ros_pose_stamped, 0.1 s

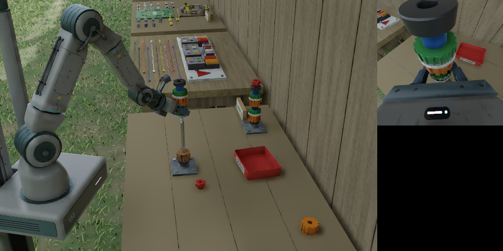R 378 479 259, 46 69 -57, 83 -55 0, 56. Base. Camera 787 -1047 1006, -21 86 -46, 97 23 -3
pose: {position: {x: 0.3780, y: 0.4794, z: 0.2594}, orientation: {x: -0.780, y: -0.417, z: -0.410, w: 0.220}}
gripper: {position: 0.0562}
base: {forward: 0.0000, left: 0.0000, turn_left: 0.000}

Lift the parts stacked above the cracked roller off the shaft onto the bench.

pose: {position: {x: 0.3511, y: 0.4943, z: 0.2532}, orientation: {x: -0.769, y: -0.438, z: -0.404, w: 0.231}}
gripper: {position: 0.0465}
